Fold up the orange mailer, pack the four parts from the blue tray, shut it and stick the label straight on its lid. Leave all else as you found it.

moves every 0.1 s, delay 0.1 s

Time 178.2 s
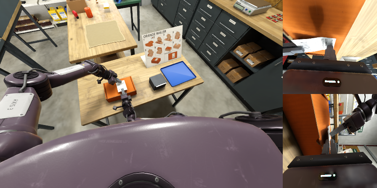C563 R461667347468517593494402516012e546618270 L456669368551584517468500595000e406568293 E491563

R501499499
R502500497
R503500494 L501506498
R505499491e504501500 L501503497
R506499487e506501499 L502500494
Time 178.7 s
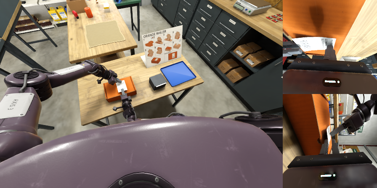C563 R462667345468517593494402516012e548618269 L456669368551584518468499595000e406568293 E491563

R508498481e508502495 L505499486
R509496474500500500538e511503492 L508498479
R510489470e514503492 L507500481
R511484471 L504504490
R509481477 L502505496
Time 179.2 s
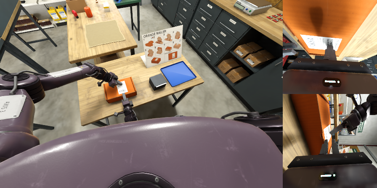C563 R466663332468518593494402517012e556619265 L458669361550585518468499595000e402567289 E491563

R507481484e512502488 L502506497499500500500
R504488492e507502489 L502503496
Re501501497 L503500493
R501498500 L506498485
L508498479
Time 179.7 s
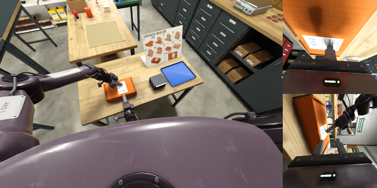C563 R468657326468518593494402517050e559620261 L459669359550585518468500595000e399567288 E491563

L506500483
L504503492
L502505497
L502506498
L502503497
